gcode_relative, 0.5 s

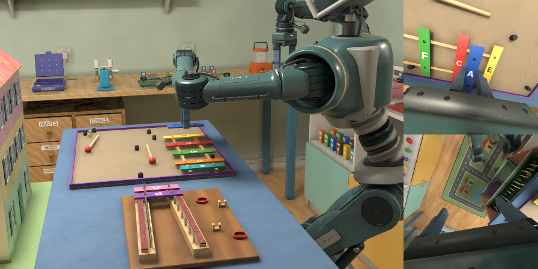R 340 -242 228, 0 0 -100, 0 100 0, 110. L 496 171 80, 1 1 -100, 70 -71 0, 25. Base. Camera -480 1554 505, 53 -80 -26, -84 -55 -2

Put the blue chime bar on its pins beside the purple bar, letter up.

T2 G91 G1 X-64.3 Y117.9 Z19.9 A-0.1 B0.1 C0.0 S0.0
